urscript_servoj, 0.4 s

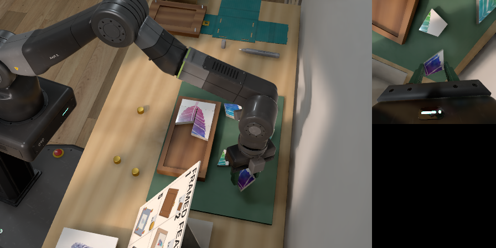R joints -6 66 41 -1 74 51, 766 1 71, -1 -2 -100, 71 71 -2, 50. Torso joints 440. Base. Camera 865 -633 1039, -24 59 -77, 92 39 0
servoj([-0.1011, 1.1452, 0.7085, -0.0224, 1.2998, 0.8946])
rq_move(138)
set_torso([0.440])
set_base([0.000, 0.000, 0.0000])

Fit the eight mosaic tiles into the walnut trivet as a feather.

servoj([-0.1710, 0.9981, 1.0121, -0.0739, 1.1489, 0.2830])
rq_move(149)
set_base([0.000, 0.000, 0.0004])
